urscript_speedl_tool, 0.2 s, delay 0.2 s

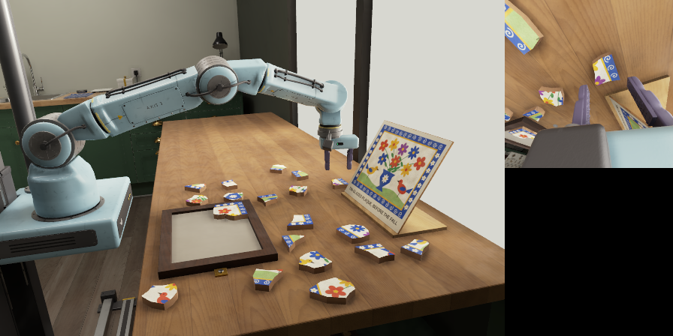R 206 333 1027, -1 100 0, 100 1 -3, 51. Base. Camera 397, -2 30 95, 100 5 0

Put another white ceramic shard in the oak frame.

speedl(in_tool([0.000, 0.000, 0.000, 0.00, 0.00, 0.00]), a=5)
rq_move(74)
set_base([0.000, 0.000, 0.00])
